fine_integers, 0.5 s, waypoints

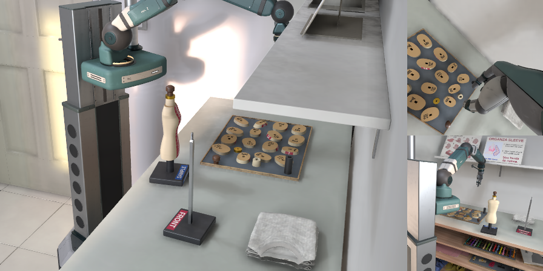R 633 240 323, -44 -21 -87, 79 36 -49, 20, tips 15 23 124, 16 71 126, 6 43 74. Base. Camera 1542 -1178 861, -60 68 -42, 74 67 3
63304,23984,32257,-15101,-23628,6282,1966,1516,2267,12437,1553,7124,12558,613,4343,7407,0,0,0

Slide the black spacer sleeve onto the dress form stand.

69647,21758,21914,-11631,-30362,5082,2156,1513,2119,12483,1532,7218,12587,609,4355,7460,-5,0,-5
